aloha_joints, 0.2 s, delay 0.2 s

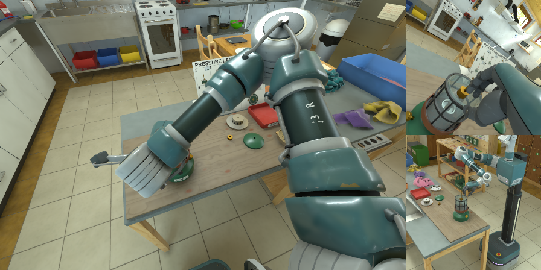R joints 110 20 -114 133 -130 108 -46, 462 -35 239, 37 -15 -92, 85 -35 39, 20, tips 15 29 124, 23 64 125, 6 64 125, -10 40 66, -22 39 60. Torso joints 706. Base. Head -20 48. Camera 128 -29 626, 63 -23 -74, -34 -94 0
[1.926, 0.344, -1.990, 2.328, -2.276, 1.884, -0.795, 0.21, 0.015, 0.029, 0.124, 0.023, 0.064, 0.125, 0.006, 0.064, 0.125, -0.010, 0.040, 0.066, -0.022, 0.039, 0.060, 0.706, 0.000, 0.000, 0.000, -0.348, 0.836]

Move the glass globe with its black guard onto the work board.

[1.926, 0.342, -1.992, 2.322, -2.277, 1.876, -0.799, 0.21, 0.015, 0.029, 0.125, 0.023, 0.065, 0.125, 0.006, 0.064, 0.125, -0.009, 0.040, 0.066, -0.021, 0.039, 0.060, 0.706, 0.000, 0.000, 0.000, -0.347, 0.836]
